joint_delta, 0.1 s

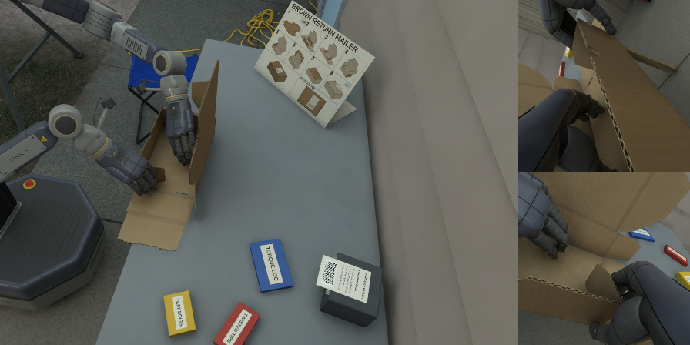R joints 35 36 -70 100 4 -78 60, 543 -103 846, 16 15 -98, 96 -25 12, 27, tips 13 24 125, 21 67 126, 4 65 125, -12 65 122, -28 68 109. L joints 24 59 -67 62 78 -53 -75, 630 38 835, 45 -3 -89, 0 100 -4, 88, tips 11 6 124, 18 -98 126, 4 -98 125, -12 -98 122, -28 -99 105. Torso joints 539. Base. Camera 793 -675 1663, 4 63 -77, 98 12 15

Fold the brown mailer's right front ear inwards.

R505521504491562517438473t504529490i499490496m500495497r500498500l500498500 L490496498476502503486485t504495501i503502500m500501500r500500500l500501500 T499 B500500500
